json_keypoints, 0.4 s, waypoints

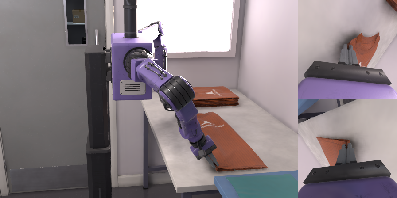R 382 -285 33, 56 3 -83, -83 -3 -56, 5. L 355 343 32, 56 4 -83, 83 2 56, 4. Base. Camera -44 -1521 744, 11 94 -31, 99 -11 1
{"right": {"points": [315.0, -289.1, 132.1, 393.0, -285.0, 40.2, 372.0, -285.7, 25.8]}, "left": {"points": [288.3, 338.5, 131.2, 365.4, 343.1, 38.6, 345.2, 342.5, 25.0]}, "base": [0.0, 0.0, 0.000]}

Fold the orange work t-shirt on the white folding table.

{"right": {"points": [335.2, -287.2, 152.8, 411.0, -284.2, 58.8, 388.1, -284.9, 44.2]}, "left": {"points": [308.9, 340.6, 151.6, 381.8, 344.5, 55.8, 363.7, 343.9, 44.4]}}
